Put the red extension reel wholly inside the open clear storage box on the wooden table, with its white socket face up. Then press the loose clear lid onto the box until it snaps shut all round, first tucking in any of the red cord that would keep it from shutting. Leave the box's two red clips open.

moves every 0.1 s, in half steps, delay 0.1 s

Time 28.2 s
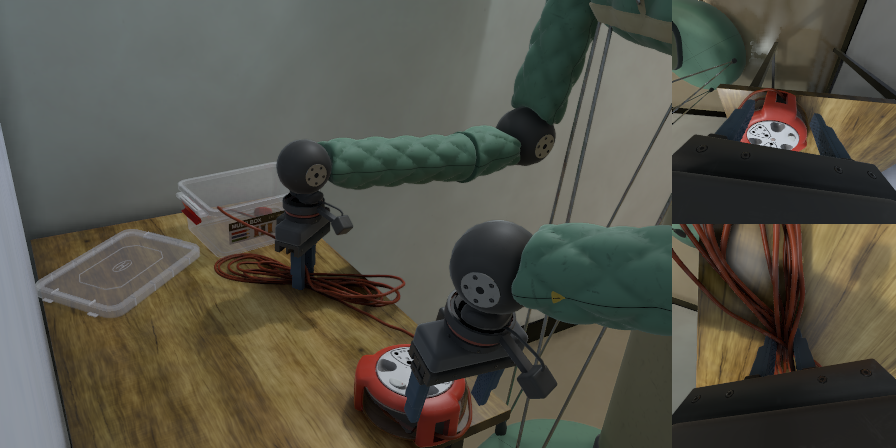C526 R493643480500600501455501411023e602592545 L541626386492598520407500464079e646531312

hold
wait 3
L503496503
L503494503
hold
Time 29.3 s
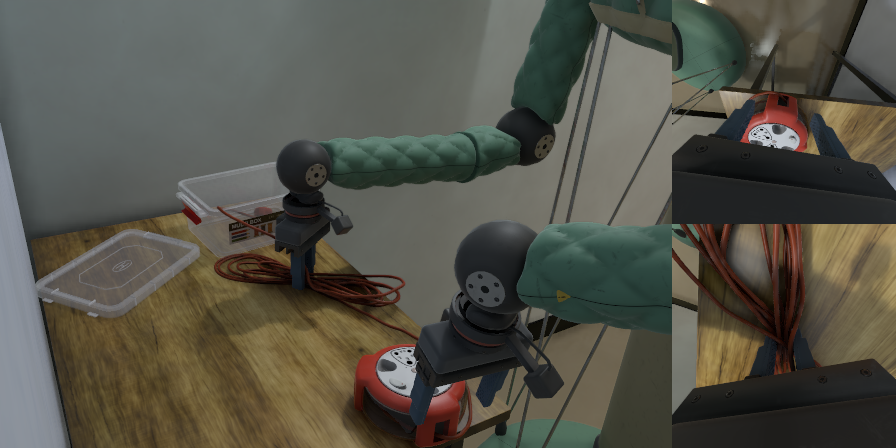C526 R493643480500600501455501411023e602592545 L541626386492598519407500464079e646531312

L498526512
L496530513
L496532513
L498534512
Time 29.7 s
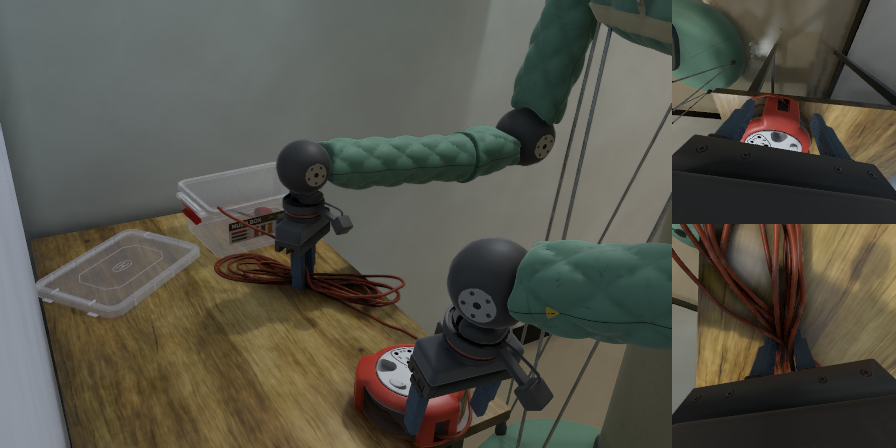C526 R493643480500600501455501411023e602592545 L540633388492598519407500464079e645537316

L500528513
L499520510
L500510506
L501500503
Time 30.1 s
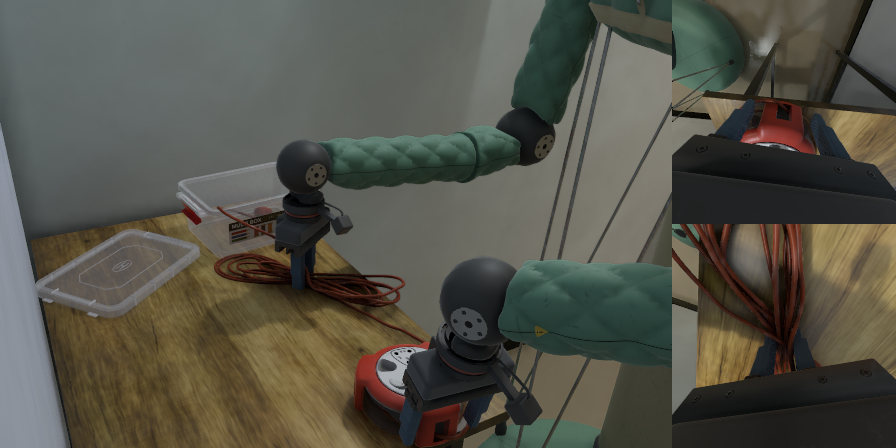C526 R493643480500600501455501411023e602592545 L539638390492598520407500464079e645541318

hold
L501496503500500500460
L501498503500500500460
L501498503500500500460
hold
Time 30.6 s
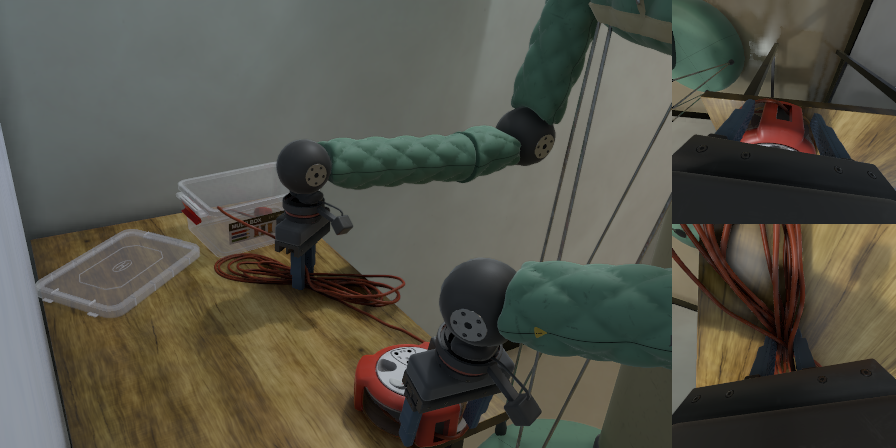C526 R493643480500600501455501411023e602592545 L539638390492598520407500464068e645541318

L502496501498500499473
hold
hold
L502498501500500500500
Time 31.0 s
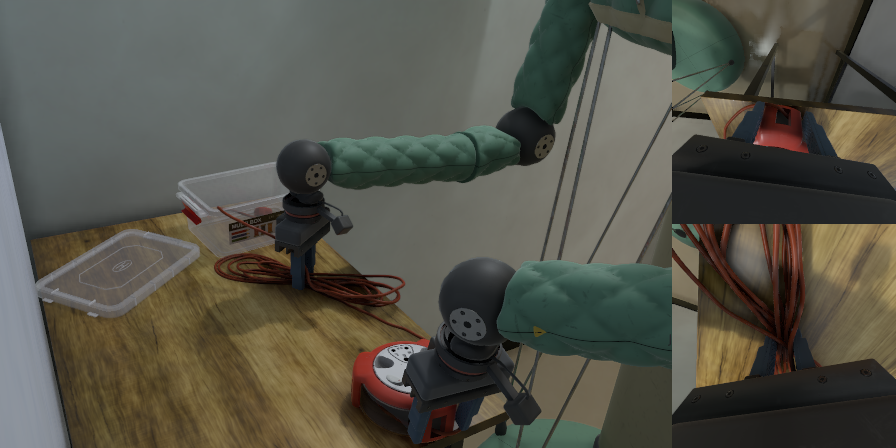C526 R493643480500600501455501411023e602592545 L539638390493598519407500464054e645541318

hold
hold
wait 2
R501488503497496501500 L501490504
R499472504497488501500 L498480506
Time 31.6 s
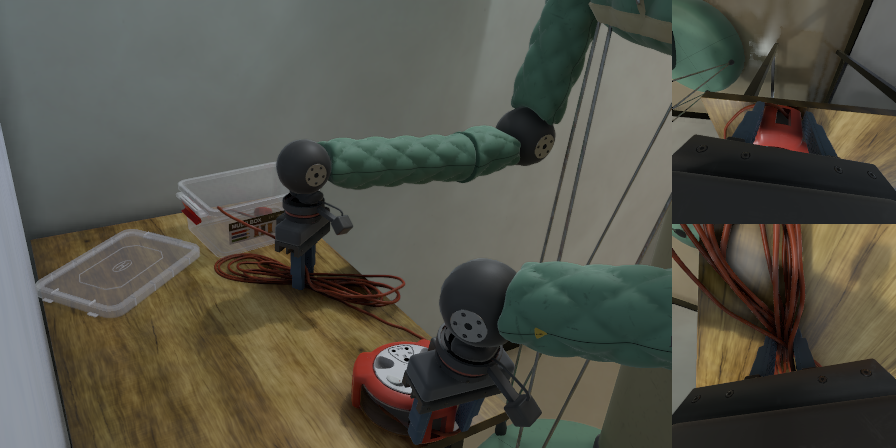C526 R493643480500600500456501410023e602592545 L539638390492598520407500464054e645541318

R498448506497478501500 L489464509500510500500
R496426507498468499500 L481450513502522501500
R496414507498464499500 L474440521502528501500
R496412505498462499500e451488532 L472440529502526501500
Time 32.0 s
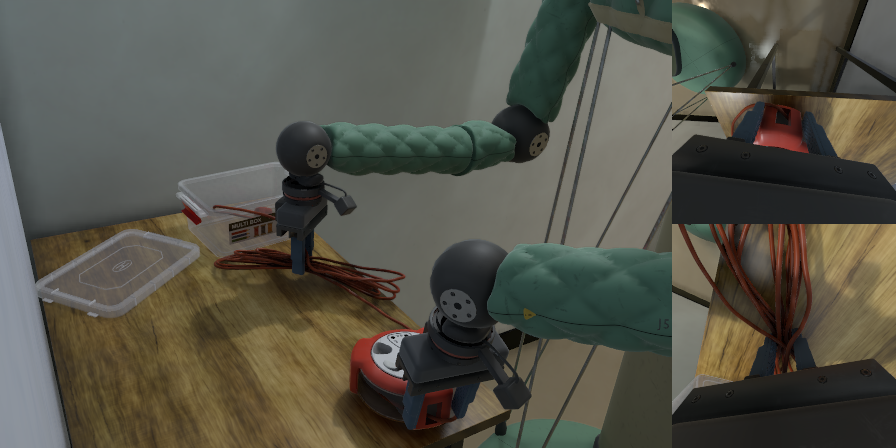C526 R492631481500600500471500404024e597591550 L536631391495598519403500474054e640539317

R496412507497460501500 L466448539502528501500
R495412509497460501500 L460458550502530501500
R495416509498460499500 L457468560500530500500e432530526
R492422510498460499500 L457476562500530500500
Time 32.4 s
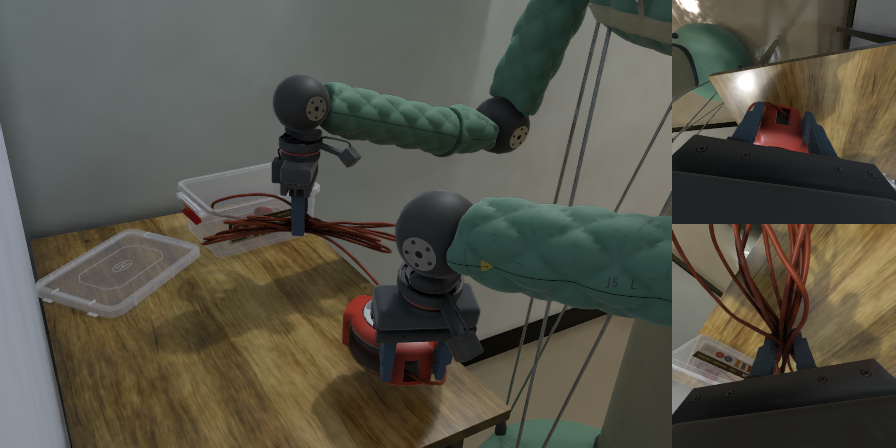C526 R491613483499600498497498400023e589588558 L528621400499598520400500496054e628543320

R487432515498462499500 L456478563502532501500
R482446522498462499500 L458478564504532499500
R475456530498460499500 L457478568502534501500
R467472536498462499500 L457480566502532501500
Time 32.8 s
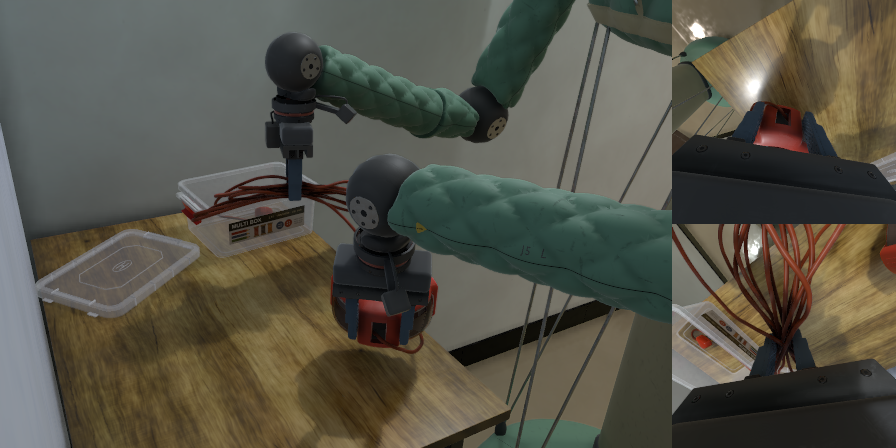C526 R488600486500600497525497403023e579584565 L519618413504598520402500520054e614549328

R461486542498462499500 L457478568502532501500
R455498548498462499500 L457478572503534499500
R452508551497462501500 L460480571503532499500
R448516555497460501500 L460478571502532501500
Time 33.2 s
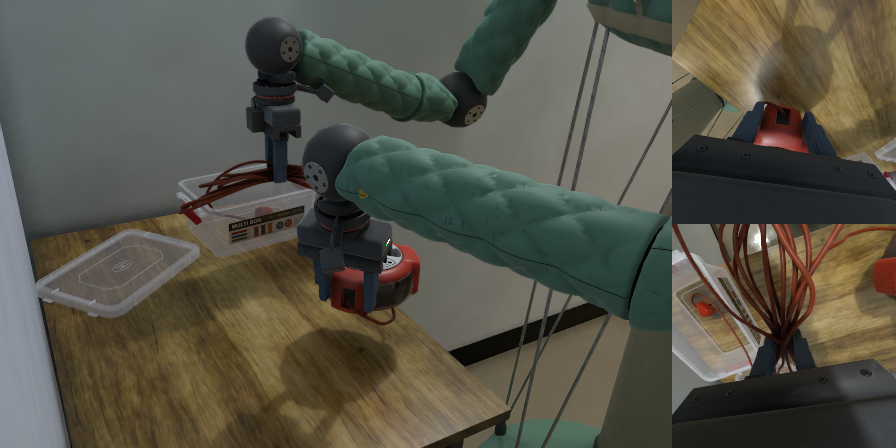C526 R478599495502600497549496413023e570579576 L509614428510598518410501544054e598554338

R445518558497460501500 L459478573502532501500
R447518558498462499500 L459478573502532501500e416506557
R445518558498462499500 L460478575502532501500
R451516553498466499500 L463480574501532498500
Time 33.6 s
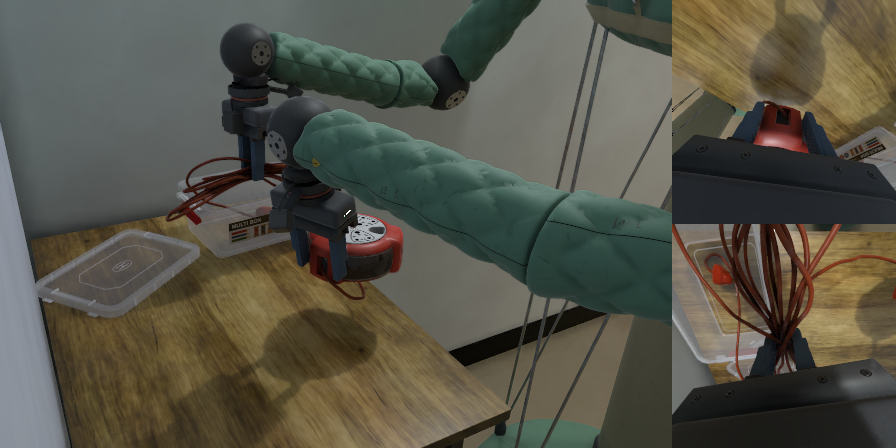C526 R466603507503600496571495430023e563572586 L500611443513598516423500564054e583556349

R463510543499472502500 L464480577501532498500
R479506525499482502500 L466478573502528501500
R492500512500490500500 L471480568502528501500
L476482560501528498500
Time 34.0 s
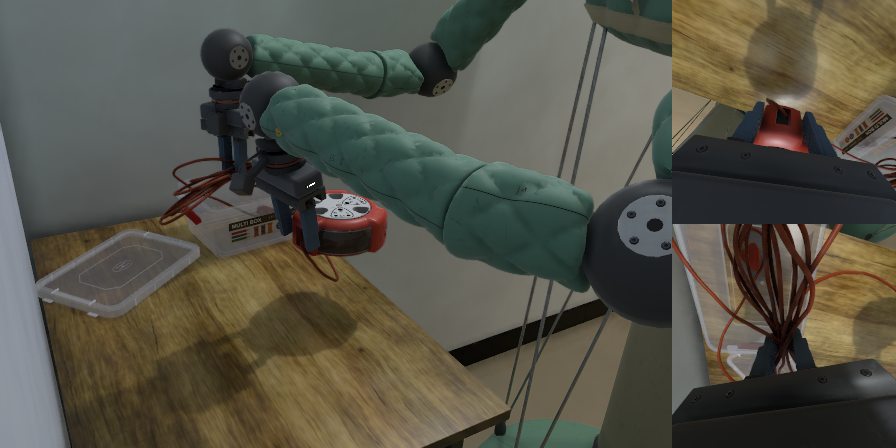C526 R459607515503600496581496442023e560568590 L492608459516598513440500580054e568556362

R503496499500496500500 L481486546501526498500
L485488533503524499500
L494494519503516499500
L498494506
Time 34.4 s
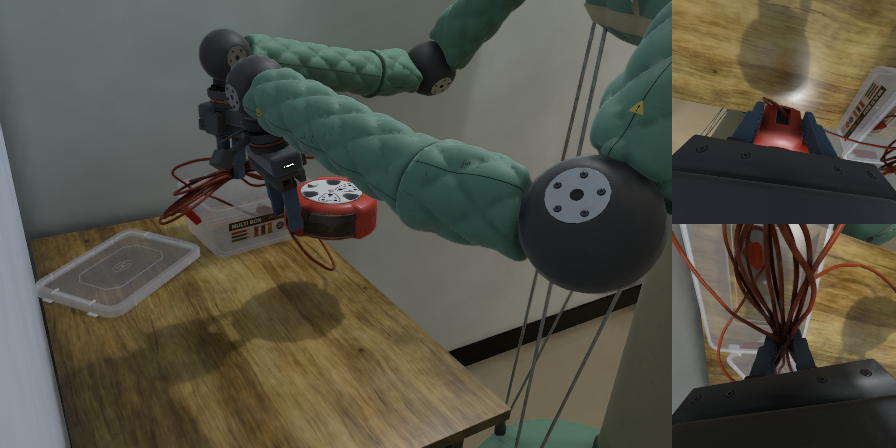C526 R459607515503600496582495443023e560568590 L487606468519598509456500590054e561555368

L503496499500500500500
hold
hold
L503496499501500498500
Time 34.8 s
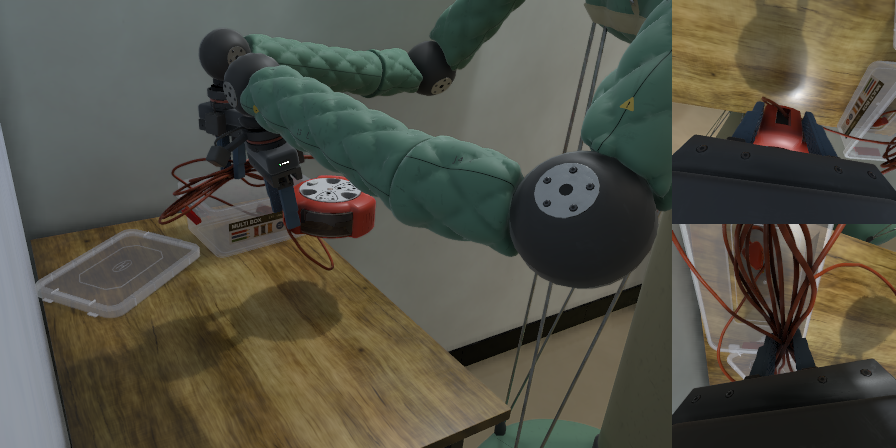C526 R459606515503600496582495443023e560568590 L487606468519598509457500590054e561555368

L503496499
R503496497 L503496497
hold
hold
hold
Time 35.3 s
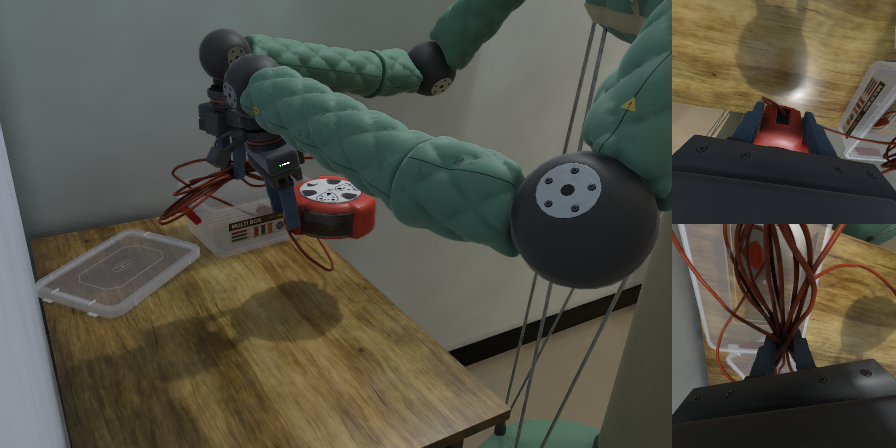C526 R459606514503600496582496443023e560568590 L487606468519598509457500590054e561555368

R502508507500502500500 L499496508501512498500
R502522513500506500500 L495496515501524498500
R503538522502512501500 L491494520501530498500
R505546529502518501500 L488492523503532499500e460480527
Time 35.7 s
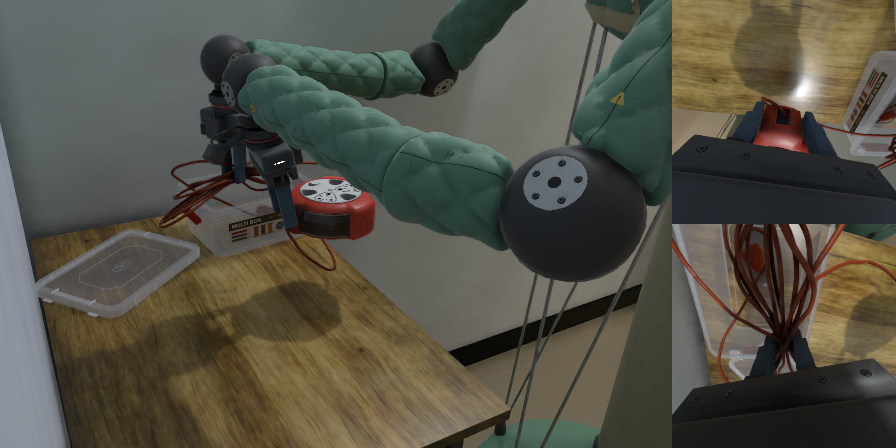C526 R459611517502600496578496438023e562570590 L486606471520598506470500595054e557553371

R506554532504520501500 L489490528503534499500
R505554529504520501500 L489490526501534498500
R504552527504518501500 L493490529501534498500
R506554525504516501500 L491490528501534498500
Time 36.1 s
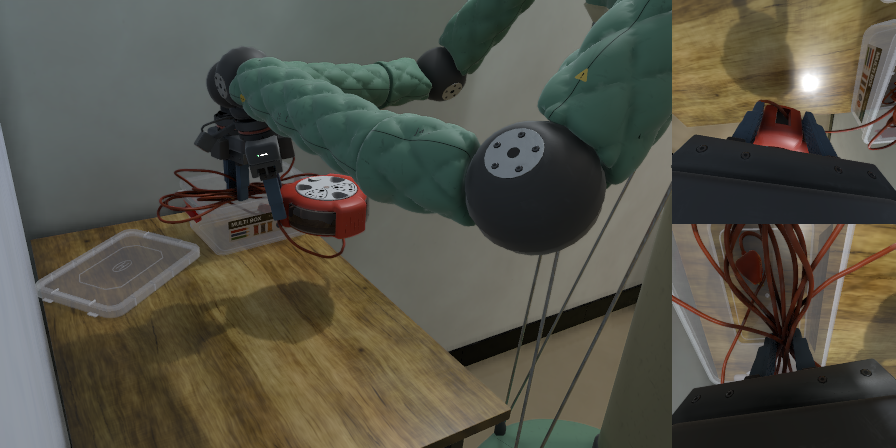C526 R459623523501600497569497428023e567572591 L483605476522598502495500600054e550549376

R508556521504514501500 L493492527503534499500
R507552517504512501500 L496492524503532499500
R506542513 L500492519501530498500
R506532508502506501500 L504494518501528498500
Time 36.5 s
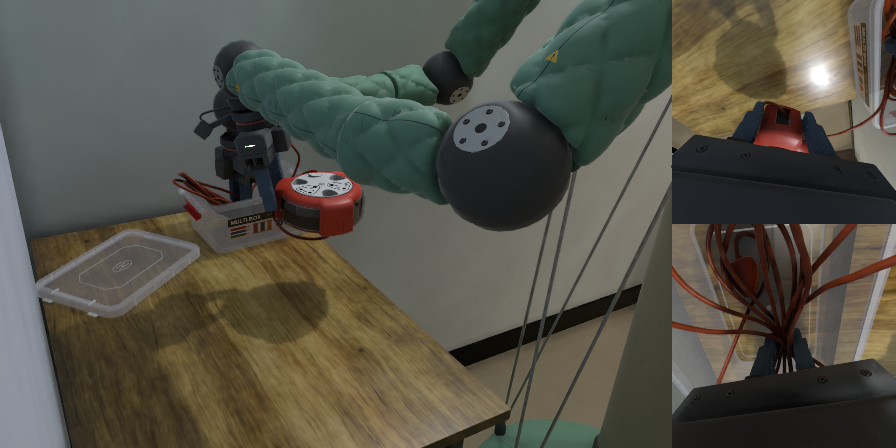C526 R460634527500600499565499424023e570574591 L482604482522598497520498598054e544547381

R503516505 L504494512500516500500
hold
hold
hold
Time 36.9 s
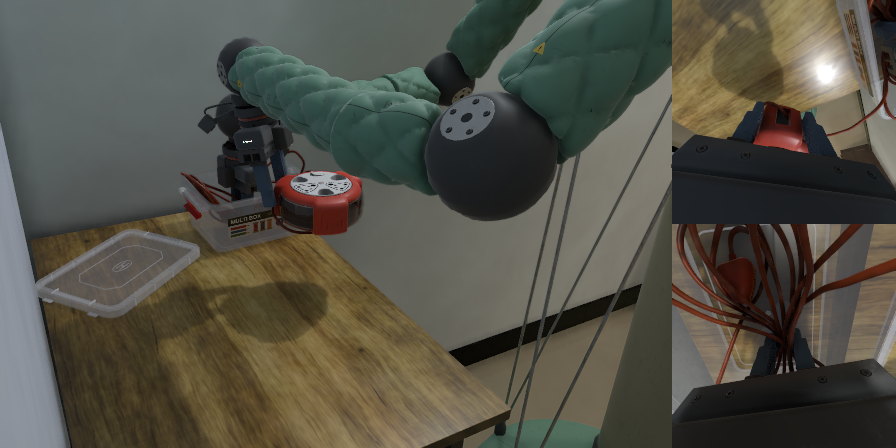C526 R460637528500600499564500423023e571574591 L482604484521598496527498596054e543546382

hold
hold
hold
R503498499501504498500 L503496499499502497500
R503498499497504497500 L505496504499512497500
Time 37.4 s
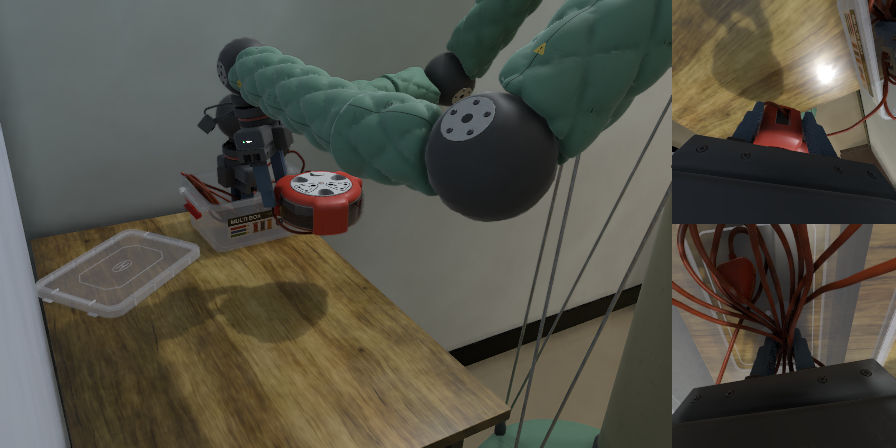C526 R460637528500600499564500423023e571574591 L482604484521598496527499596054e543546382

R502500501492502493500 L507494511500522500500
R501504504487502489500 L508494515500526500500
R503508505483504486490 L510496516499528497500
R503510503487504489492 L510496516499528497500
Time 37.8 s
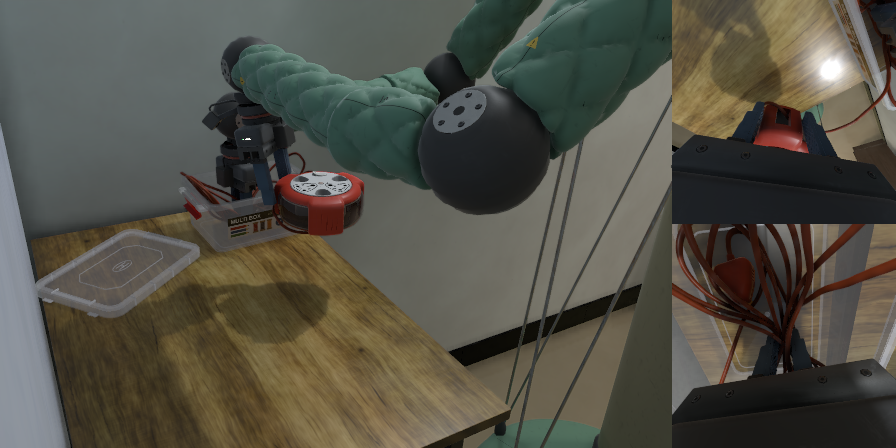C526 R460638528505600492563490423017e571574590 L483604486520598492541499591054e540544385

R504514501492506493534 L511494516501528498500
R502510501 L514494515501528498500e480486515
L515496513500528500500
L515496513498530499500
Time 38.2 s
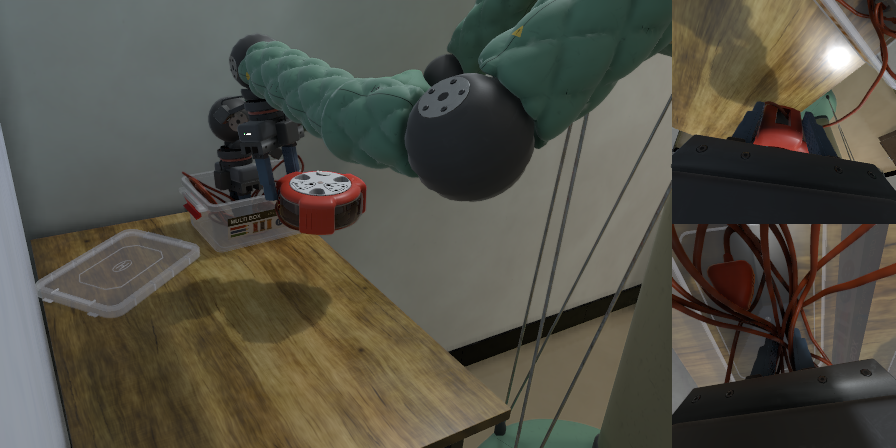C526 R460640529509599486560483421043e571575589 L485604490519598488560498580054e537542387

R503500499 L515494513499532497500
R502490501 L517494514499532497500
R502476501 L519496513500532500500
R500452500501500503500 L520496511500532500500
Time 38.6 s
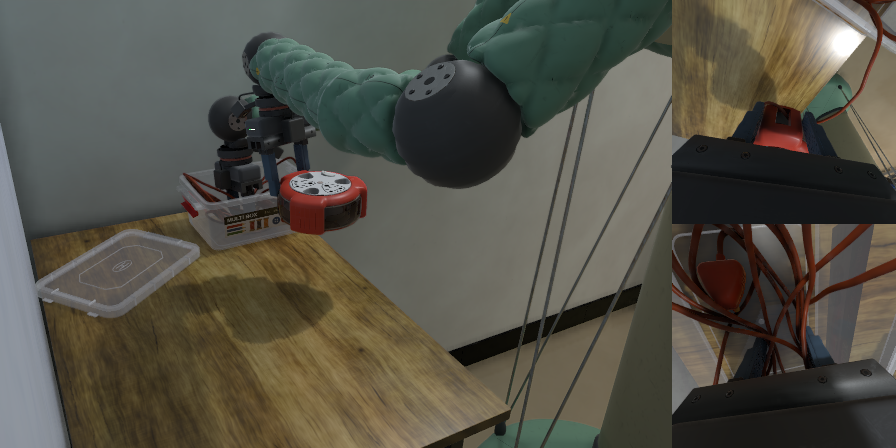C526 R460639529509599486560483421051e571575590 L488604493515598484577498564054e535540389

R500432500503500503500 L520494509498532499500
R501420503503500505500 L522494509498532499500
R504412506503502505500 L522494509499532497500
R505406510501502509500 L523496507499532497500
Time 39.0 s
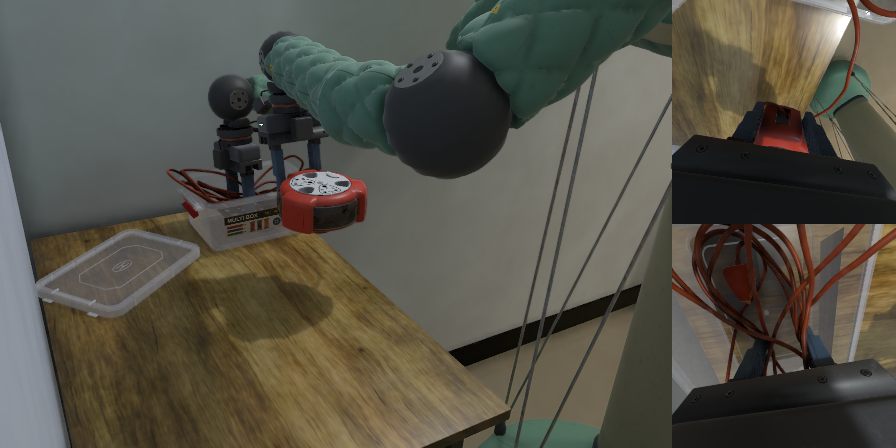C526 R460625530506599488560486421051e571573594 L492604495511598481590499544054e533538390

R505400516502502513500 L523496506498534499500
R518402523501504515500 L524496504500534500500e486482504
R532410530499504516505 L524494504500534500500
R554434541496504518500 L525494502498534499500
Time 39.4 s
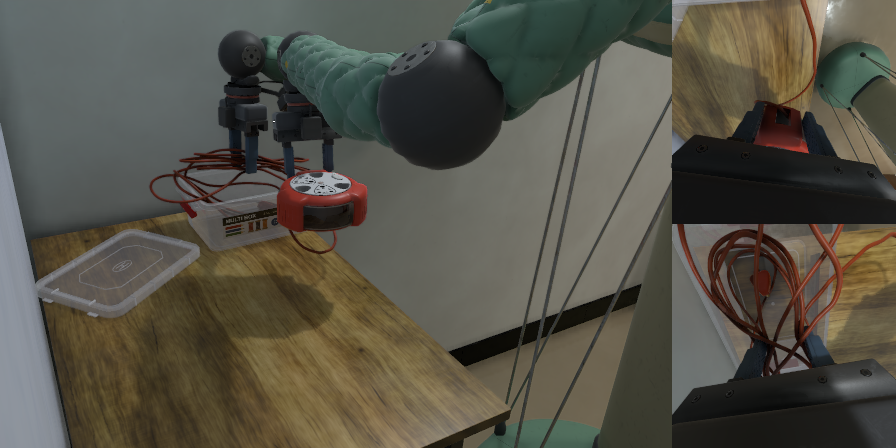C526 R463605534496599489559493419050e575571603 L496604497506598479598498520054e531535389

R570462548494506519509 L524494504498534499500
R583484555491506520500 L518490508498534499500
R585496555491506520513e615500559 L511484516498534499500
R587502556490506518500e619496554 L500474534498534499500
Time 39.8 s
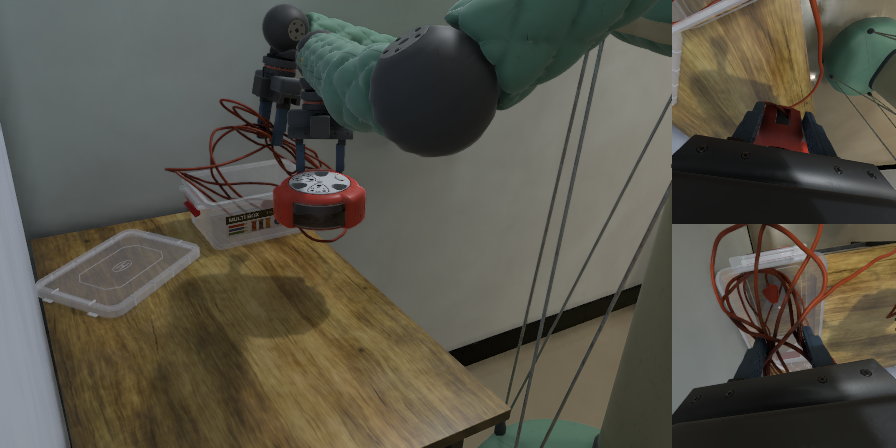C526 R477598545481597484556497417051e598571618 L500603499501598478600498494054e529532390

R583502555490506518518e618488551 L489466545498532499500
R583506555492506518500e625482549 L482462555499532502500
R581516550492504518506e624480539 L479464558499532502500
R573542541492504518500e623484524 L476472561499532502500
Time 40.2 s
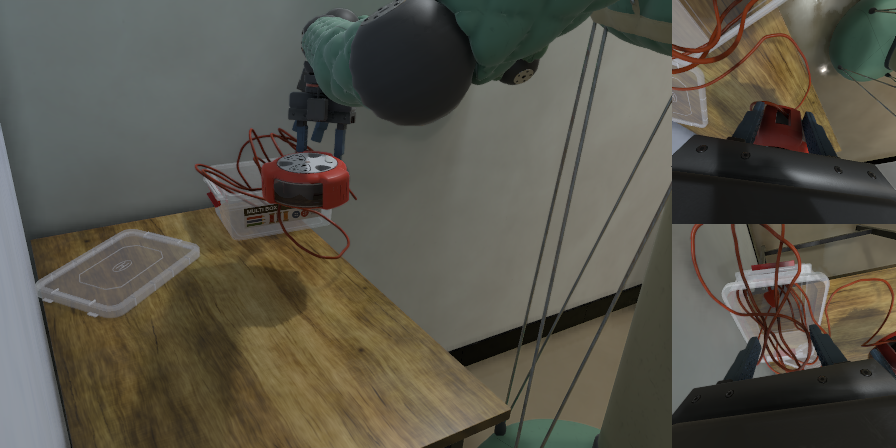C526 R495600557468592479553499415074e627567629 L498597509495598479595498470054e522526400

R558564529490506518505 L476480560498532499500
R539584517491506516500 L476486560500532500500
R522594505494504513504 L476492561499530502500
R511592499494504511500 L474496561499530502500
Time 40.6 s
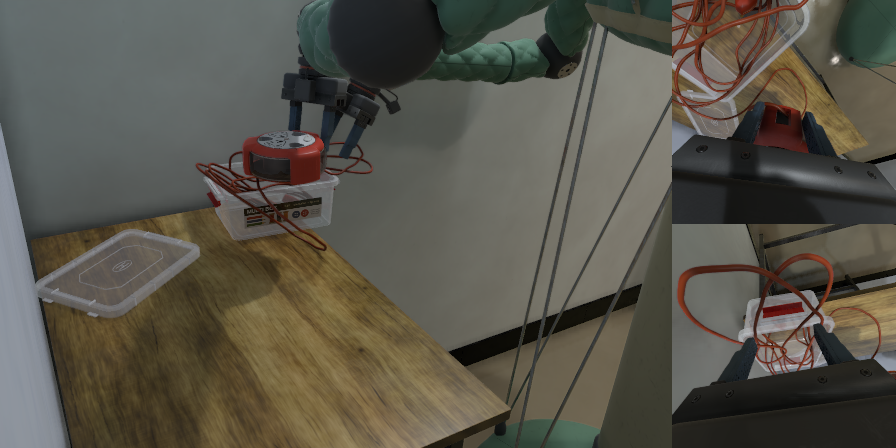C526 R505615563456586474550499413083e646567627 L492594523491598480585498448054e518522412

R509580499495504509500 L472494560499530502500
R507558498498502508500 L474496561499528502500
R506538496499500504500 L474494561499528502500
R503514497 L473494556499528502500
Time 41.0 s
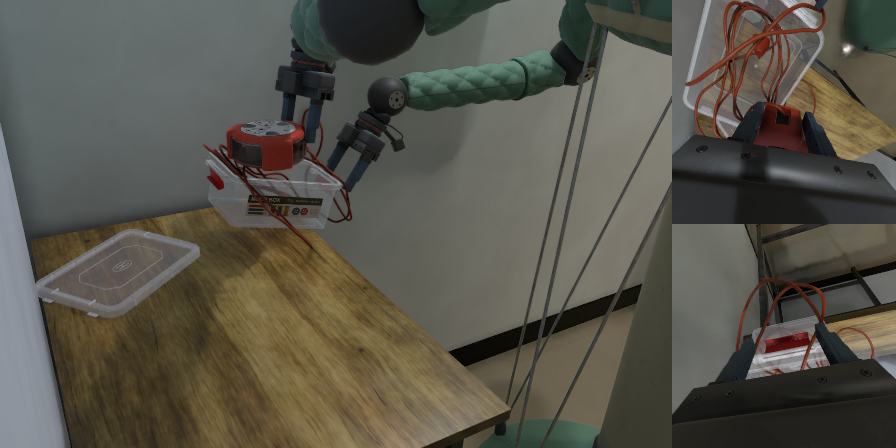C526 R507630563450582472548500412084e652569623 L486594537487598483572498431054e515518425

L476492549499528502500
L485494533500526500500e494482538
L495494515500522500500e495486522
L499494502499514502500e497492509
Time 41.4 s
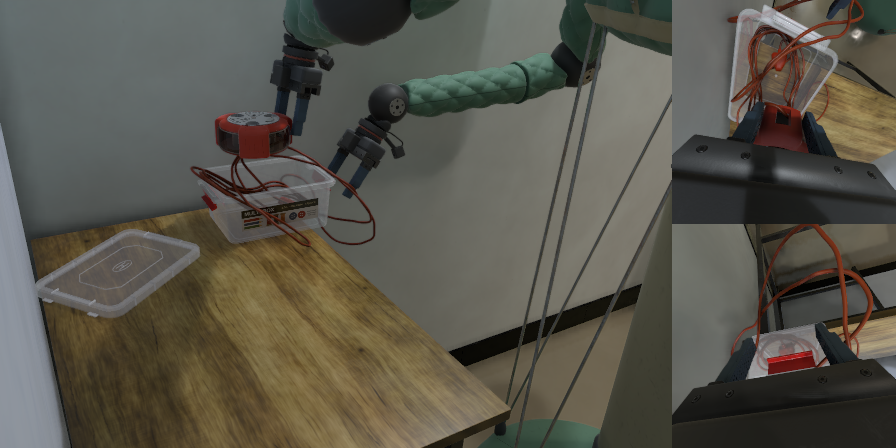C526 R507632563450582472548500412084e652569623 L481594546484598486556497417054e514515432

hold
hold
hold
L502496501499500502500
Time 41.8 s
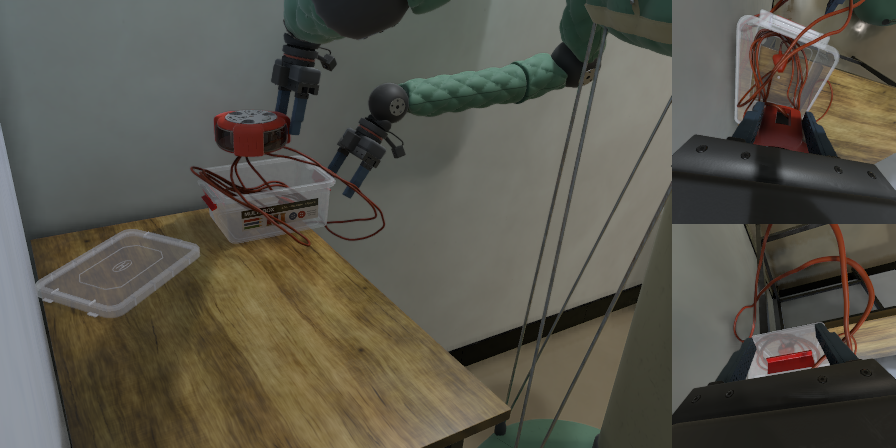C526 R507631563450582472548500412084e652569623 L481594546483598487553498415054e513514432

hold
hold
hold
hold
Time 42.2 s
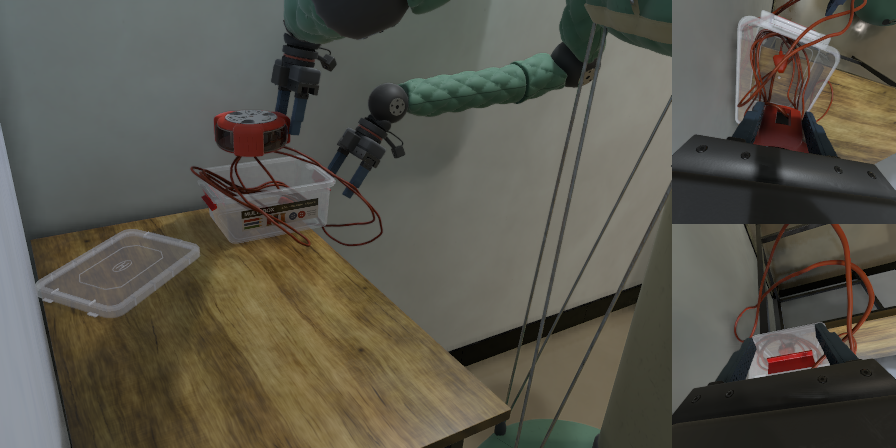C526 R507632563450582472548500413084e652569623 L481594546483598487553498415054e513514432

hold
hold
hold
hold
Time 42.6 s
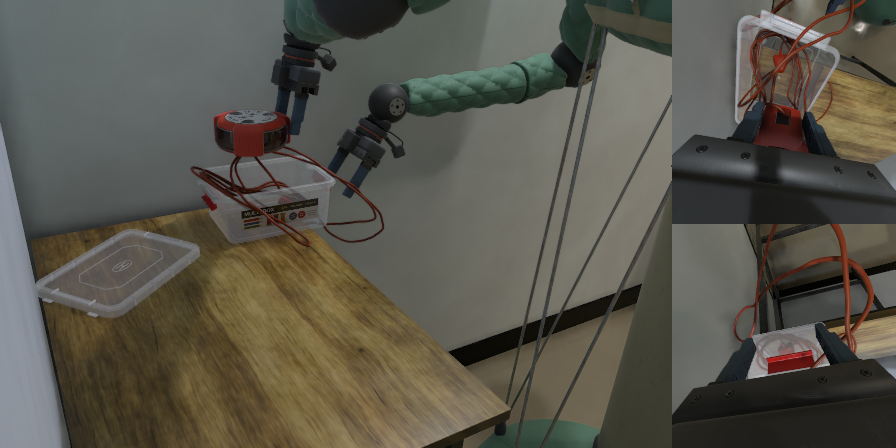C526 R507631563450582472548500413084e652569623 L481594546483598487553498415054e513514432

hold
hold
hold
hold
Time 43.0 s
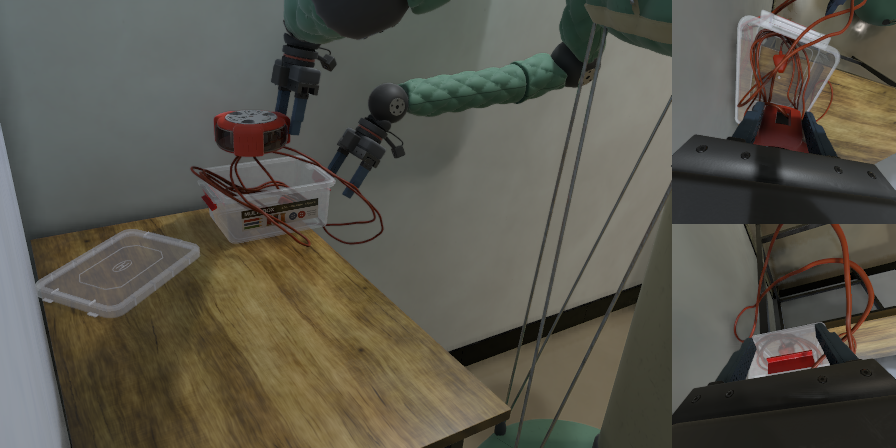C526 R507631563450582472548500413084e652569623 L481594546483598487553498415054e513514432

hold
R493504496496500507504 L504496493
R484512492491502514510 L506496489
R472522489488504523500 L511496480
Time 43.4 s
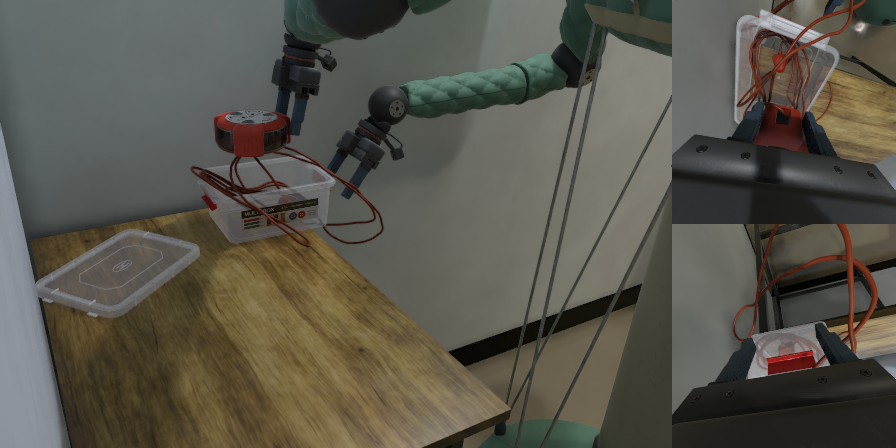C526 R505633562446579470548499412093e652570622 L481594545483598487553498415054e513514431

R465528486486504529503 L513496475499498502500
R467524485487504525500 L513496473499484502500
R471514486490504518500 L509498473499468502500
R478506484495502509500e479516480 L507500471499456502500
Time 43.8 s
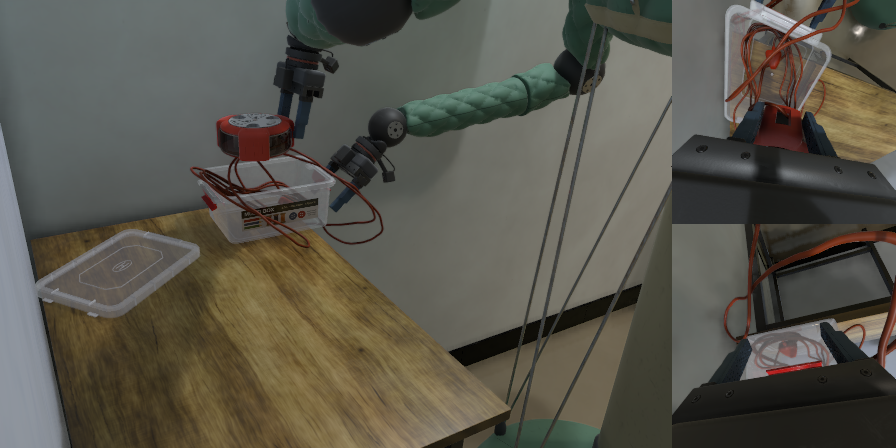C526 R498638559433566465546499411096e652573616 L483594540484598485563498422054e514516426

R482500484499500504500e477514482 L504500468499450502500
R483498482 L503500465499446502500
R483496480 L497498463499442502500
R484496478500498500500 L494502460499438502500e513524492
